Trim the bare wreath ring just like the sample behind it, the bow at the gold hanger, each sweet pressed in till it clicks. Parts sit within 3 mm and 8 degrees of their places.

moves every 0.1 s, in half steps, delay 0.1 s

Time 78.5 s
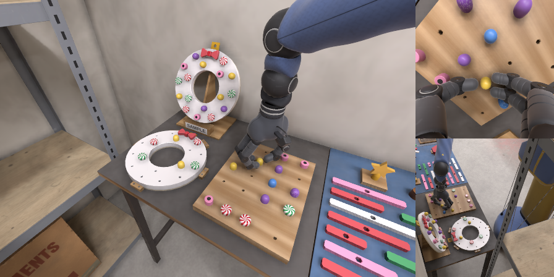C539 R539612356500600500403500475021t500477659i515521660m485521660e587473273

Rt500504500i500495500m500495500
hold
Rt500500498i500499499m500499499
Rt500505496i500496498m500495497
Rt500508494i500494496m500493495
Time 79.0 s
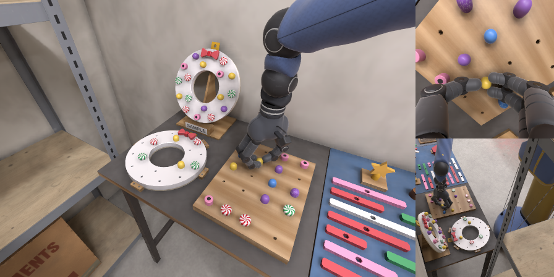C539 R539611357500600500403500475011t500483659i515515660m485516660e587473273

R498496498t500507496m500493496
R498488498t500508497i500493497m500492497
R498478498
R498468498
R494462500
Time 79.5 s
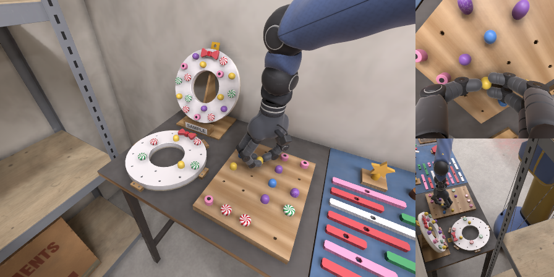C539 R539610356500600500403500475009t500484658i515515660m485515660e587472273

R482458503t500506497m500493497e492478505
R466460507498502502500t500505497i500494497e483480513
R443466513498504502500t500505498m500494497e476492522
R423476516500504502500t500504498i500495498e466500531
R407486519500504502500m500495497e453506542
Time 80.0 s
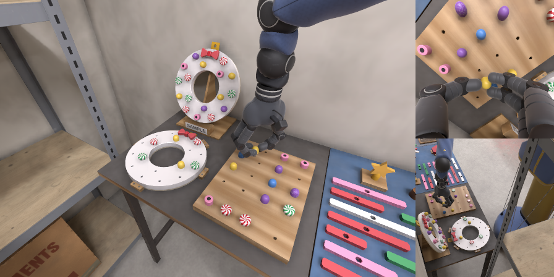C539 R532600358499600500403499476009t500483658i515515660m485515660e585467275

R399492522498504502500e444512549
R393496522498504502500t500503498i500496497e442518549
R397498522500504502500i500496498e440516547
R407500519500504502500t500503499m500496498
R419500516500504502500t500504499
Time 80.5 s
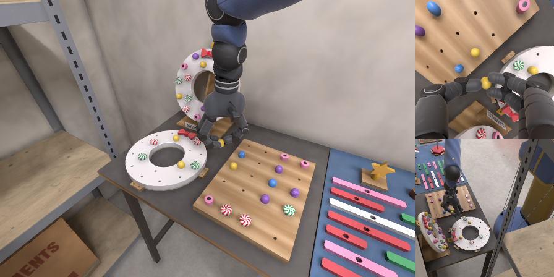C539 R507599364497600499402497480009t500483658i515515660m485515660e571468287

R439504511500504502500
R458506507
R478504504502502502500
hold
R498496498500500502500
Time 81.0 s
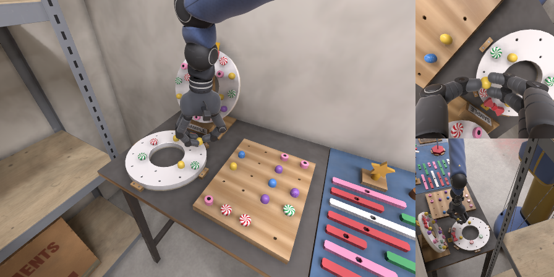C539 R492600367496600499402496483009t500483658i515515660m485515660e562472292

hold
Rt500503499
R498500500
R500514496
R503526492
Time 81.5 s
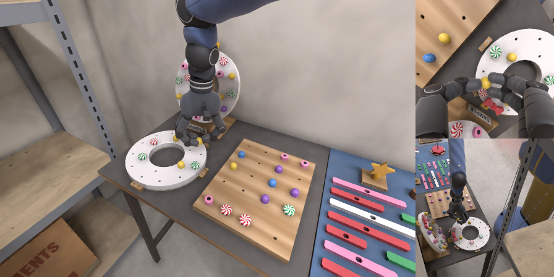C539 R492600368495600499402495483009t500483658i515515660m485515660e563472292

R503530492
R502526494
R500524496e494512504
R500522498e492514505
R498514500
